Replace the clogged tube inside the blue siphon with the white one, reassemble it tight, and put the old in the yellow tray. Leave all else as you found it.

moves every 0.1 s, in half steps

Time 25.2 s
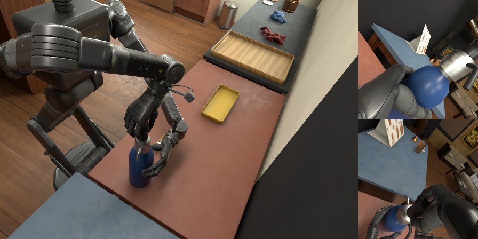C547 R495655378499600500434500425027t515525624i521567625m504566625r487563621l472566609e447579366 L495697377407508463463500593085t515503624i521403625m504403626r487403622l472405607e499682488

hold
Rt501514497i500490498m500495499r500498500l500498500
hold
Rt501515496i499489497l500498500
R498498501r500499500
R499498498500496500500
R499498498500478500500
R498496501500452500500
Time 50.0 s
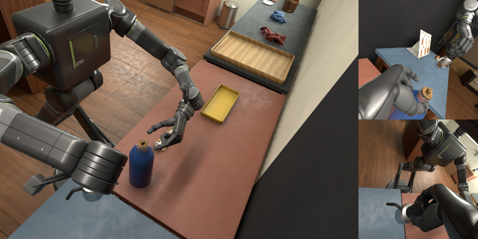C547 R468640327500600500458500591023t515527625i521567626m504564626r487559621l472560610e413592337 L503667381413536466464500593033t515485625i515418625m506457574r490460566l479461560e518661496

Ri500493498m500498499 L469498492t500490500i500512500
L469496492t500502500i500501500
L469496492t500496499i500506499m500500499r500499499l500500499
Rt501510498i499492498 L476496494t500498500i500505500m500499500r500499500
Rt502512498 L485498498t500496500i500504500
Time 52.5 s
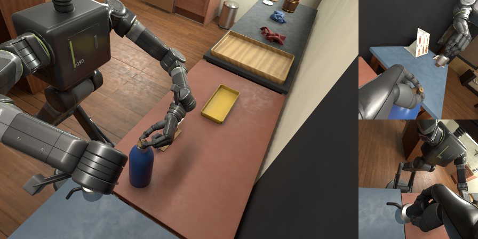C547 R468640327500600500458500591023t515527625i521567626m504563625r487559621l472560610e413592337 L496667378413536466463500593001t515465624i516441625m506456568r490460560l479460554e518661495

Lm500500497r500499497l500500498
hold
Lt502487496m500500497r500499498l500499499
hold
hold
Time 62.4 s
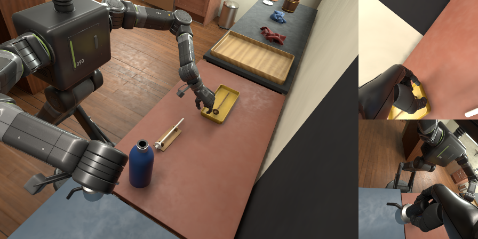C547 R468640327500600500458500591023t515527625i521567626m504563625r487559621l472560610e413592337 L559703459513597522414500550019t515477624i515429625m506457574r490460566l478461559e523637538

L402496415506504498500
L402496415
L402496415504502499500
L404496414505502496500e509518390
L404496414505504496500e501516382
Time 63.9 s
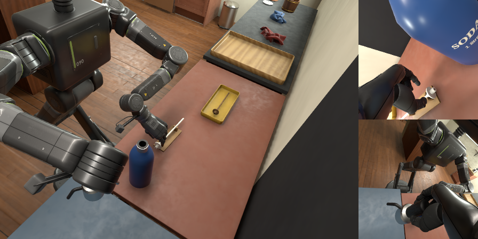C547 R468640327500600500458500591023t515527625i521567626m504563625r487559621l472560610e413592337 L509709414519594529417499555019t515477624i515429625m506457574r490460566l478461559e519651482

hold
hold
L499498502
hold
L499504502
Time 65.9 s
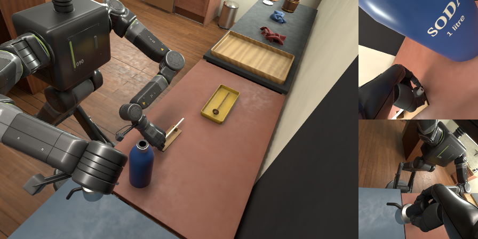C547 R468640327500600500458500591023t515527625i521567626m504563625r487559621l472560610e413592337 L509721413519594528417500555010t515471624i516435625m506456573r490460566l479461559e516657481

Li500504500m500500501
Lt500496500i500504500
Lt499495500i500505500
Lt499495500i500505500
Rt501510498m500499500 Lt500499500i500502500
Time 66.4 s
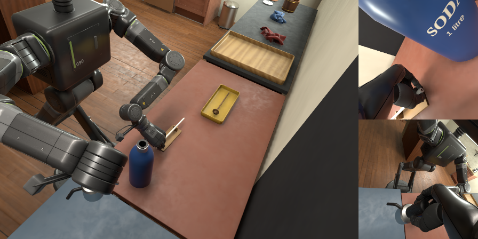C547 R468640327500600500458500591023t515527625i521567626m504563625r487559621l472560610e413592337 L509721413519594528417500555003t515466625i516440626m506456574r490460566l479461559e516657481

Lt501494498i501506498m500500499r500500499l500500499
Lt502489496i502511496m500500497r500500497l500500497
Lt501486495i502514495
Li502513495m500500497r500500497l501500497
Rt501509498 Lt501486495i502514495m500500497r500500497l501500498
Rt501508498 Lm500500497r500500497l500500498
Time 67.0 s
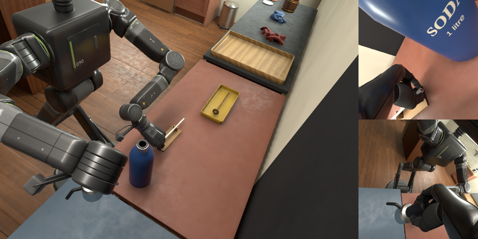C547 R468640327500600500458500591023t515527625i521567626m504564626r487559621l472560610e413592337 L509721413519594528417500555001t515465624i516442625m506456570r490460562l479461556e516657481

Ri499493498 Lm500500497r500500497l500500498
hold
Lm500500497r500499497l500499498
Rt501510498i500492498
Lm500500497l500499498
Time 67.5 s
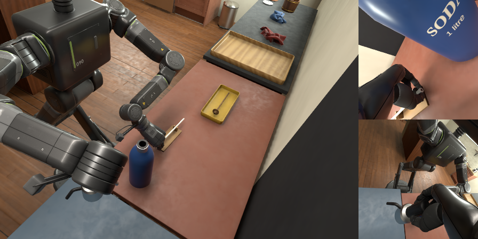C547 R468640327500600500458500591023t515527625i521567626m504564626r487559621l472560610e413592337 L509721413519594528417500555001t515465624i516442625m506456566r490459558l479460553e516657481

Rt501511498 Lm500500497r499499499
Rt501510498
Ri499492498 L499498504
Rt501509498 Lt502486496m500499499r500499499l500499499
Rt501508498i499493498
hold
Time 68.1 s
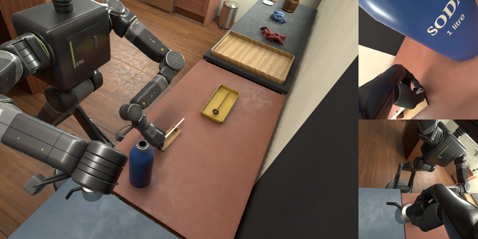C547 R468640327500600500458500591023t515527625i521567626m504564626r487559621l472560610e413592337 L509721413519594528417500555002t515465624i516442625m506455563r490458556l478458551e516657481

Rt501507498
Rt501509498
Rt501510497i500492498 L499490502
Rt501512497i499491498m500498499 L499472502
L501454502
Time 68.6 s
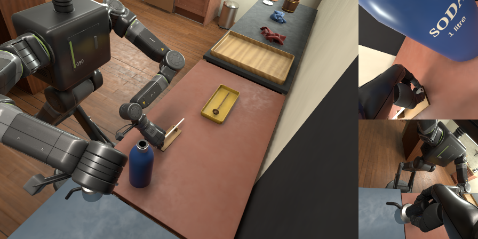C547 R468640327500600500458500591023t516527624i521567626m504564626r487559621l472560610e413592337 L509719413519594528417500555002t515465624i516442625m506455563r490458556l478458551e517656481

Rt501513497i499490497m500497499 L501446502499500502500e513472501
L501442504495500505500e517468508
L501430504491504511500
Rm500498499 L502414506486506516500
L504390507480510526500
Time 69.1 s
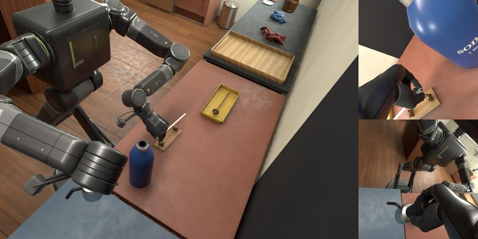C547 R468640327500600500458500591023t516527624i521567626m504563625r487559621l472560610e413592337 L509703413513597522418498557002t515465624i516442625m506455563r490458556l478458551e521649486

L504374507474512532500e531450568
L504366507472514535500e528450571
L502368501470514535500e520458565
L501370496471516537500e513468555
L500370492469516539500e508476545
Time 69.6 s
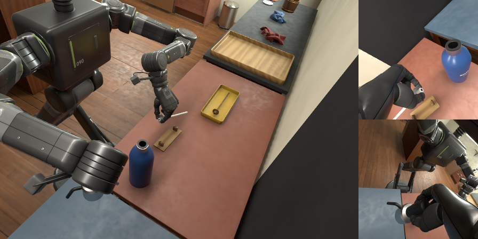C547 R468640327500600500458500591023t516527624i521567626m504563625r487559621l472560610e413592337 L508671412485599498427490568002t515465624i516442625m506455563r490458556l478458551e527638502

L499372488467514540500e505482534
L497374482465514541500e503486520
L496376476465516541500
L493378473466518542500
L492380469466516542500
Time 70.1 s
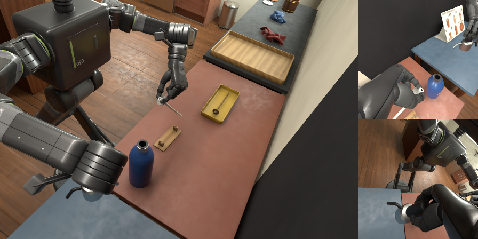C547 R468640327500600500458500591023t516527624i521567626m504563625r487559621l472560610e413592337 L506639406450584477442488581002t515465624i516442625m506455563r490458556l478458551e528634506

L489380468464516543500
L489382468464516543500
L488392462466516542500
L482416451471514537500
L477446440475512530500
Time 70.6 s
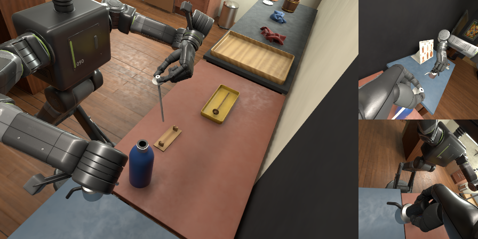C547 R468640327500600500458500591023t516527624i521567626m504563625r487559621l472560610e413592337 L503612397423554466456494590002t515465624i516442625m506455563r490458556l478458551e527636494

L473478433481508522500
L473500431486506516500
L475510440489504513500
L482510457492502508500
L490504480
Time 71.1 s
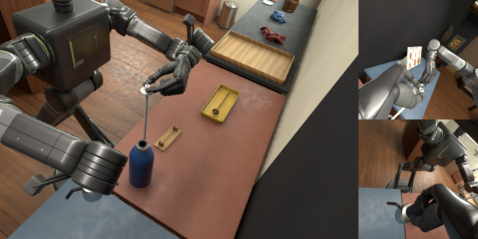C547 R468640327500600500458500591023t516527624i521567626m504563625r487559621l472560610e413592337 L496609379413535466463500593002t515465624i516442625m506455563r490458556l478458551e522641481

Rt500513497
L497498505
hold
hold
hold
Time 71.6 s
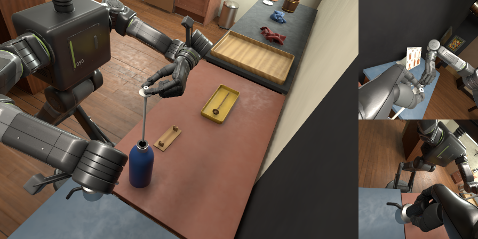C547 R468640327500600500458500591023t515527624i521567626m504563625r487559621l472560610e413592337 L496609378413535465463500593002t515465624i516442625m506455563r490458556l478458551e521641480

L499502502498500501500
L499506502
L499516502
L499522502e500512506
L499528504e498516509
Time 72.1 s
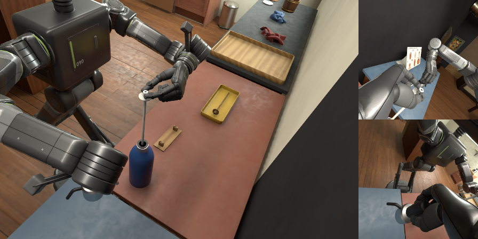C547 R468640327500600500458500591023t515527624i521567626m504563625r487559621l472560610e413592337 L496613378413534465463501593002t515465624i516442625m506455563r490458556l478458551e521644481

L499534504e496522509
L501554504e493534512
L501580504
L499598504
L499608502
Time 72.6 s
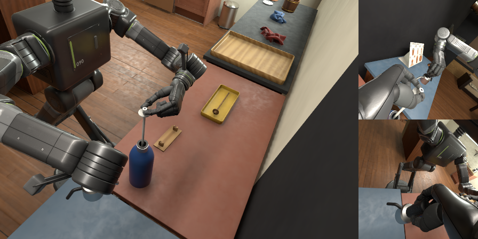C547 R468640327500600500458500591023t515527624i521567626m504563625r487559621l472560610e413592337 L496628378413534465463501593002t515465624i516442625m506455563r490458556l478458551e519654485

L499612502
L499610504
L499604504
L499596504
L499570502
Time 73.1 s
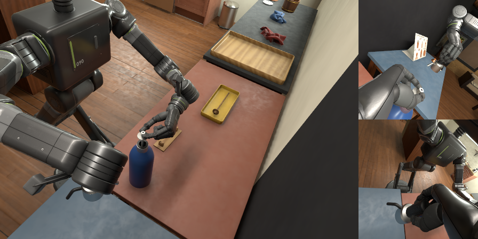C547 R468640327500600500458500591023t515527624i521567626m504563625r487559621l472560610e413592337 L496658378413534465463501593002t515465624i516442625m506455563r490458556l478458551e512669489

L499546502
L499530502
L499524502
L499522502
L499520504t502489497i502511497r500499500
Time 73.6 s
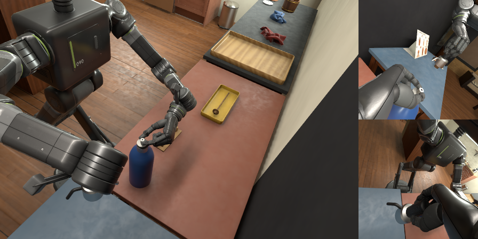C547 R468640327500600500458500591023t515527624i521567626m504563625r487559621l472560610e413592337 L496666378413534465463501593002t515465624i516442625m506455563r490458556l478458551e509673490

Rt502512497 L499514504500498500500t501496499i501504499
Lt500501500i500499500r500501500
L499500502500498500500t499501500r500501500
Lt499502500i499498500
L499498502t499502500i499498500
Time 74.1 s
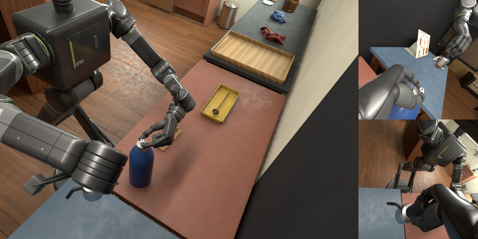C547 R468640327500600500458500591023t515527625i521567626m504563625r487559621l472560610e413592337 L496668378413534464462500592006t515467625i515439626m506455563r490458556l478458551e508674491

Lt499506499i499494499m500500502r500500501l500501501
Lt500510500i500490500m500499504r500502503
Lt500512500i500488500m500501505r500501506l500501504
Lm500502507l501501503
Lr500500503l501501506
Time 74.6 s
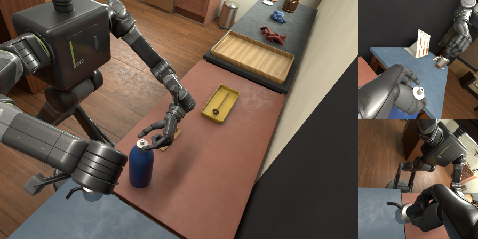C547 R468640327500600500458500591023t515527625i521567626m504563625r487559621l472560610e413592337 L496667378413534464462500592024t515480624i515426626m506456570r490460562l478460554e508674491

Lm500501505r500500502
L513498509t500503500i500497500m500500503r500500502l500501504
L536498519t500509500i500492500r500500502l500500502
L562500529t500514500i500487500r500500502l500500501e516486512
L576502537499500502500t500517500i500484500r500500502e516484514
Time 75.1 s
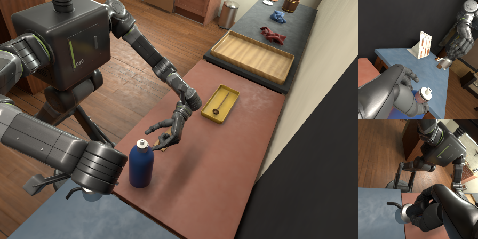C547 R468640327500600500458500591023t515527625i521567626m504563625r487559621l472560610e413592337 L504668381413534464462501592041t515491625i515415626m506457574r490460565l478461559e510673492

L572526534498500507500t500517500i500483500
L557562526494500514500t500517499i500484499
L531598516492502523500t500512498i500489498
L512616507489502528500
L501606502490502525500
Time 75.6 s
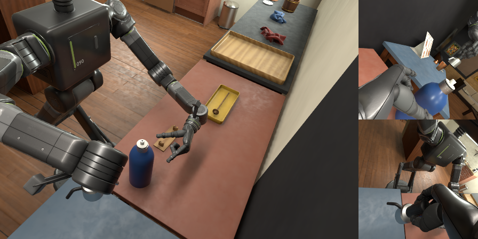C547 R468640327500600500458500591023t515527625i521567626m504563625r487559621l472560610e413592337 L515688385409516463462500593071t515511623i515395624m506457574r490460566l478461559e505677490

L496584501493500519500
L499550502495500512500
hold
L499504502
hold
hold
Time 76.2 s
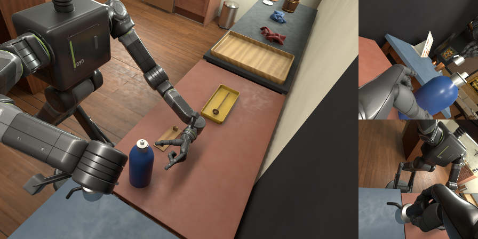C547 R468640327500600500458500591023t515527625i521567626m504563625r487559621l472560610e413592337 L514697385408509463463500593071t515512623i515395624m506457574r490460566l478461559e500679483

hold
Lm500500501
Li502499500m500500508r500501503l501500501
Li504499500m499494527r500502518l501503511
Li505500500m498468545r497482545l500495533
Li504500500m499446540r496443551l496466546
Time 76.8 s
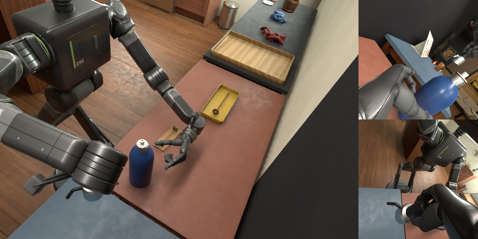C547 R468640327500600500458500591023t515527625i521567626m504563625r487559621l472560610e413592337 L514697385408509463463500593079t515512623i520396625m506439614r489454602l479461584e500679483

Lm502452522r496439534l491437531
Lm499470505r500454508l493445509
Lm499485500r501481498l498471495
Lr501492498l500489495
hold
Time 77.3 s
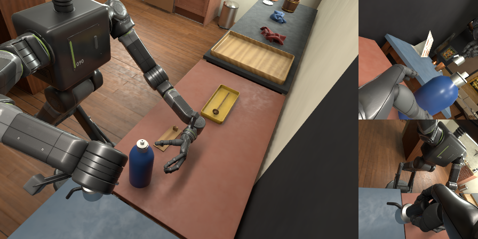C547 R468640327500600500458500591023t515527625i521567626m504563625r487559621l472560610e413592337 L514697385408509463463500593096t515512623i521398625m504395626r487394622l472398604e500679483

hold
hold
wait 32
R508496523500488500500
R520494542500474500500e525486514
R532494566500458500500e542476524
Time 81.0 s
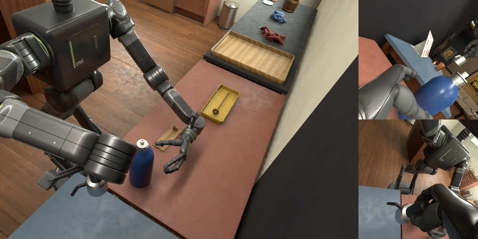C547 R469640330500600501451500587023t515527625i521567626m504563625r487559621l472560610e415591338 L514697385408509463463500593096t515512623i521398625m504394626r487394621l472397603e500679483

R541492580500450500500e550472530 L497496505
R543494588500444500500e555474535 L483496498
R543494588500442500500e561474541 L464496491
R542494586500442500500t500513497i500491498e563474547 L452498484
R543492588500442500500e564476551 L450496483
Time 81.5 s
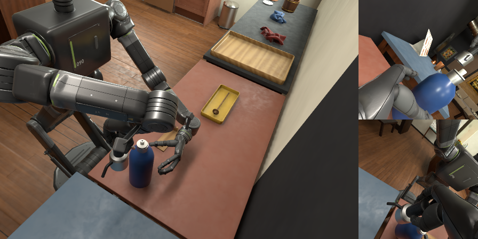C547 R482639353500600500414500550023t515528624i521567626m504563625r487559621l472560610e429584348 L507697383407509463463500593096t515512623i521398625m504394626r487394621l472397603e498682485

R545492587500442500500e563478555 L450496483
R545494589500442500500e562480560 L450498483
R542494586500444500500t501511497m500497499e559480563 L454496484
R539494581500448500500e552484562 L457498487
R532494566500458500500t502510498i499491498e540488555 L471498491
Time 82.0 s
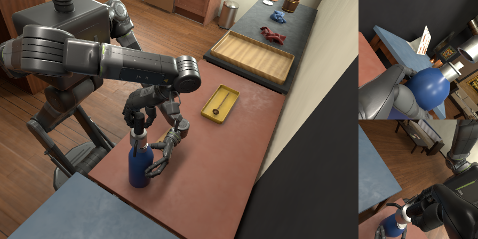C547 R493639374499600500400499504023t514528624i522567626m503564625r487559621l472560610e444579363 L496696378408509463463500593096t515512623i521397625m504394626r487394621l472397603e493686485

R523494548499470498500e528492540 L482498496t500491502i500498500m500502500r500504500l500502501
R511494524499484498500 L491498498t500486502m500508500r500509500l500507503
Lt500484501m500511500r500513500l500510505
R498498501t501510497i500492498m501498499 Lt500491500m500511500r500513500l500507503
R498498501t501509498i500493498 Lt500492501i500506502m499500500r500502501l500498499
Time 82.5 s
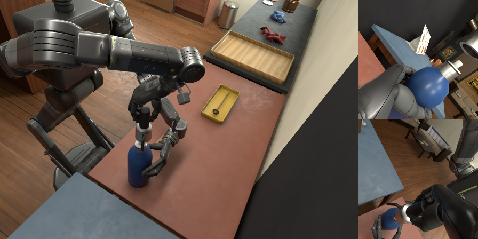C547 R495638378500600500400500494023t515527625i522567626m504563625r487559621l472560610e447578368 L495696378408509463463500593089t515503624i521396625m504402625r487402621l472406608e492687485

Rt501508498 Lt501475501i500515503m500504500r500504501
Rt501509498 L499498502500500500500t501458497i499523503m500508500r501506501
Rt501511497i499492498 Lt502452495i499523503m500511500
Rt501512497i499491498 Lt502452494i499522502m500512500r500507501l500501501
hold
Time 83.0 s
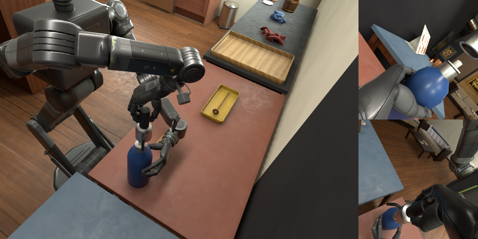C547 R495638378500600500400500494023t515527624i522567626m504564625r487559621l472560610e447578368 L494696378407509463463500593085t515501625i521401626m504402625r487401621l472404606e492687485

Rt501512497m500497499 Li500523502m500513500l500501500
Ll500502501
R498496501 L500498500l499499500
hold
hold
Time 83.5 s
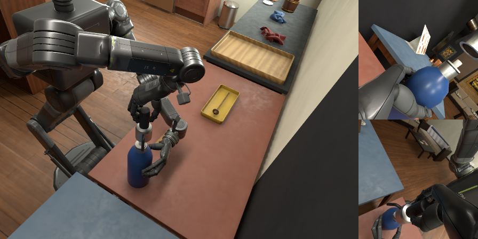C547 R495638378500600500400500494023t515527624i522567626m504563625r487559621l472560610e447578368 L495696378407509463463500593085t516501625i521401626m504402625r487401621l472405607e492687485

hold
R498498501t502511498 Lt500453494l500501500
hold
R494506502 Ll500499499
R490518501501500502500t501510498i499492498m500498500e499518482
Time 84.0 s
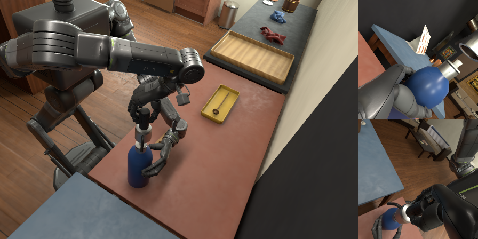C547 R495640378500600500400500494023t516527625i522567626m504563625r487559621l472560610e447578367 L495696378408509463463500593085t516501625i521401626m504402625r487402621l473406607e492687485

R488528501t501509498m500499500e502526477
R492534500t501508498i499493498e504524482
R496536501t500507498e506518492
R496534501t500506498i500494498e507516494
R497528503t500507498e505512496
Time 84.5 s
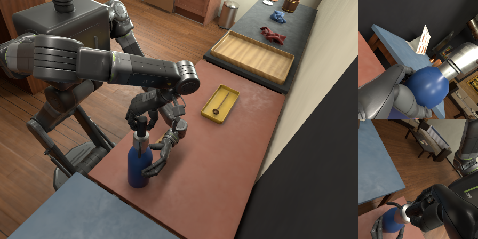C547 R493648377499600500400499494024t515526625i521567626m504563626r487559621l472560610e448583363 L495696378408509463463500593085t516501625i521401626m504402625r487402621l473406607e492687485

R499520502t501510498i500493499
R499516502t501514497i499491498m500498499
R499516502t502516496i499489497m500497499
R499510502t501514497i499490497 Lt499453494m501513500r501507501
Rt501512497
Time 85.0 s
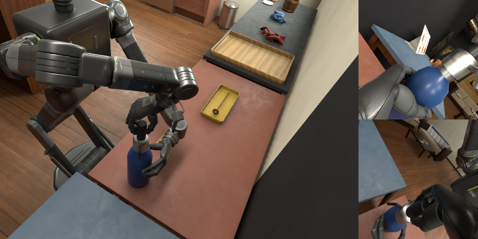C547 R493653378499600501400499494023t515527625i521567626m504563625r487559621l472560610e449586363 L495697378408509463463500593085t515501625i521402626m504402625r487401621l473406607e492687485

Rt501511497i499492498m500498499
hold
Rt501511497
R498500501500504500500i500492498
R498500501500514500500t502513497i500491498e501514489
R498500501500530500500t502514497
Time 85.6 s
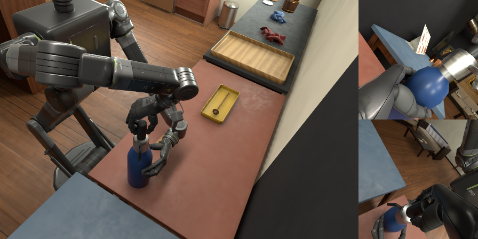C547 R493653378499600501400499498023t515527624i521567626m504563625r487559621l472560610e449587362 L495697378408509463463500593085t515501625i521402626m505402625r488401621l473406607e492687485

R498502501500548500500
R499500502500568500500t504513497e488526470
R499500502500590500500
R500502500502606499500t504512497i499492498e457534441
R500502500502612499500e440540431
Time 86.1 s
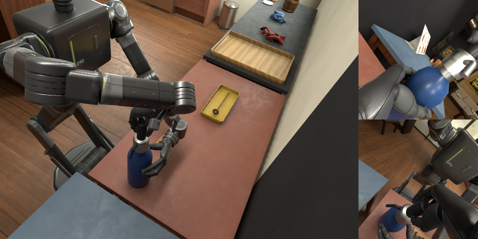C547 R494653377500600501418499558023t514527624i522567626m504563625r487559621l472560610e443592353 L495697378407509463463500593085t515501625i521402626m505402625r488401621l473406607e492687485

R498502501502614499500t504511498e426548425
R499502502500616500500e414548428
R499500502500616500500 Li499521501l499498499
R499500502502616499500
R498500501502614499500e400486467
